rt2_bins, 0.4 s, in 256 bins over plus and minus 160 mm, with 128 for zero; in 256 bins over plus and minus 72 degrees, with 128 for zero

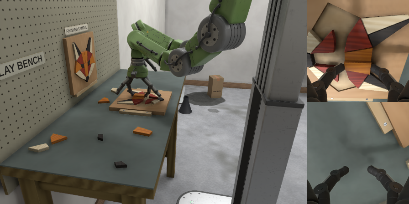R 493 -335 65, 0 0 -100, 55 84 0, 126, tips 18 -104 128, 18 104 128, -18 26 147, -18 -26 147. L 439 -106 37, 0 1 -100, 100 2 0, 126, tips 18 98 132, 18 -105 127, -18 -33 147, -18 33 147. Base. Camera 142 895 449, 20 -90 -39, -98 -22 0

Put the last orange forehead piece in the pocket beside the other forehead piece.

0 128 128 128 128 128 128 0 128 128 128 128 128 128 128 128 128 128 128 128 129 128 126 128 128 128 0 128 128 128 128 128 128 128 128 128 128 128 128 128 128 128
